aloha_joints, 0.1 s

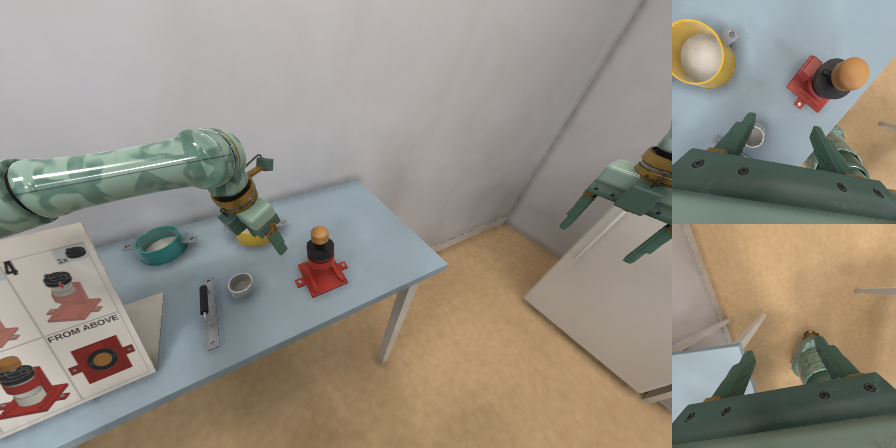R joints -24 125 24 92 146 -90 98, 488 -435 222, 0 1 -100, -83 -56 -1, 82. L joints 101 47 -89 111 114 -95 59, 508 173 159, 20 -14 -97, -57 -82 0, 76. Torso joints 286. Base. Head 4 41. Camera 171 5 509, 75 5 -66, 6 -100 0
[1.763, 0.812, -1.548, 1.933, 1.984, -1.667, 1.034, 0.69, -0.425, 2.189, 0.423, 1.604, 2.550, -1.568, 1.716, 0.75, 0.286, 0.000, 0.000, 0.000, 0.064, 0.724]

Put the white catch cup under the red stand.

[1.645, 0.985, -1.526, 2.055, 1.801, -1.533, 0.975, 0.69, -0.425, 2.190, 0.422, 1.605, 2.548, -1.567, 1.717, 0.75, 0.286, 0.000, 0.000, 0.000, 0.064, 0.723]
